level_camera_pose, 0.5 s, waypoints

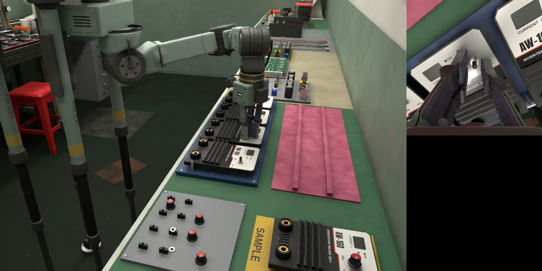R 123 411 837, 0 100 0, -75 0 -66, 17. Base. Camera 1264, 0 45 89, 100 0 0
R531603459500600500425500434017 B500500500

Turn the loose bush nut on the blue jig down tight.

R530603458500600500532500405017
